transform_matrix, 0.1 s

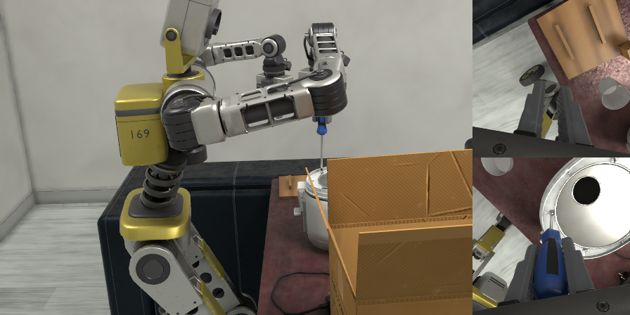R 378 40 324, -3 2 -100, 81 -58 -4, 24. L 290 391 243, -1 0 -100, 69 -73 0, 15. Base. Camera 128 -1618 817, 1 94 -33, 100 -4 -7
right matrix: 0.585 0.810 -0.027 0.378 0.811 -0.585 0.025 0.040 0.005 -0.036 -0.999 0.324; gripper: 0.024
left matrix: 0.726 0.688 -0.007 0.290 0.688 -0.726 -0.001 0.391 -0.006 -0.004 -1.000 0.243; gripper: 0.015
base: 0.000 0.000 0.000

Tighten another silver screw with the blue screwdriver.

right matrix: 0.587 0.809 -0.026 0.380 0.810 -0.586 0.025 0.040 0.004 -0.036 -0.999 0.325; gripper: 0.000
